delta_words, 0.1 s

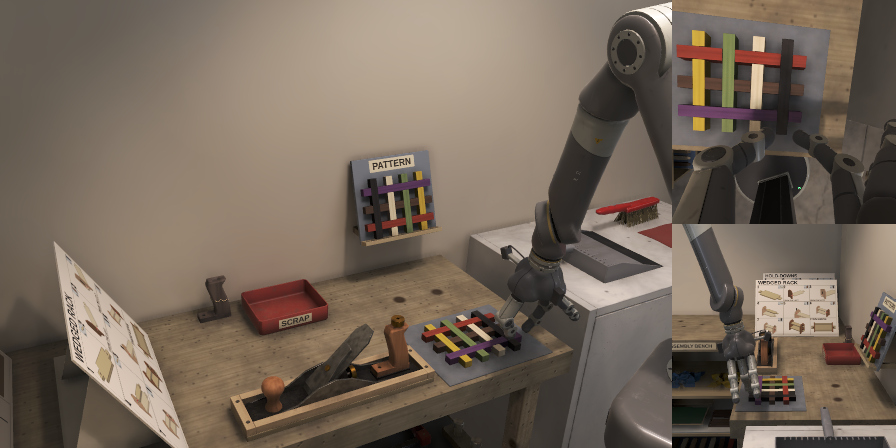R 401 733 1118, -7 98 21, 88 -4 47, 23, tips 0 -25 176, 30 125 157, 0 22 178, -30 125 157. Base. Camera 793, 0 41 91, 100 -1 0

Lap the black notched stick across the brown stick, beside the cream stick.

R up 4 open 5t500496500i500500500m500505500r500500500 B500500500
